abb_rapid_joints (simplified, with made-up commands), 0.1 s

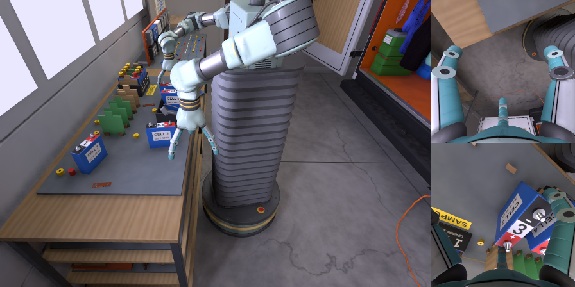R joints 65 62 -84 118 -138 98 126, 398 -311 123, 0 0 -100, 15 99 0, 142, tips 0 -112 126, 71 37 144, -70 36 145. L joints -24 114 2 126 -103 68 -68, 334 418 235, 0 0 -100, 0 -100 0, 142, tips 0 82 147, 71 -41 147, -71 -41 147. Torso joints 466. Base. Camera 360 1009 729, -13 -76 -64, -99 16 1
T_ROB_R: MoveAbsJ [64.9,61.7,-83.6,117.9,-138.1,98.4,125.7], v10, fine, tool0;
T_ROB_R: g_MoveTo 142.1;
T_ROB_R: Set_thumb [0.0,-111.7,126.0];
T_ROB_R: Set_index [71.1,36.9,144.4];
T_ROB_R: Set_middle [-70.0,36.1,144.9];
T_ROB_L: MoveAbsJ [-24.3,114.4,1.9,126.2,-103.3,67.7,-68.1], v10, fine, tool0;
T_ROB_L: g_MoveTo 142.1;
T_ROB_L: Set_thumb [0.0,82.0,146.6];
T_ROB_L: Set_index [71.1,-41.0,146.5];
T_ROB_L: Set_middle [-71.1,-41.0,146.5];
Set_torso [466.5];
Set_base [0.0,0.0,0.0];

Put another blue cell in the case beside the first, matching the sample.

T_ROB_R: MoveAbsJ [72.1,63.5,-81.6,121.8,-134.7,106.0,123.3], v300, fine, tool0;
T_ROB_R: Set_index [50.6,32.7,148.5];
T_ROB_R: Set_middle [-50.0,32.2,148.7];
T_ROB_L: MoveAbsJ [-23.7,114.2,1.4,126.4,-103.5,67.8,-68.1], v30, fine, tool0;
Set_base [-0.1,-0.2,0.0];
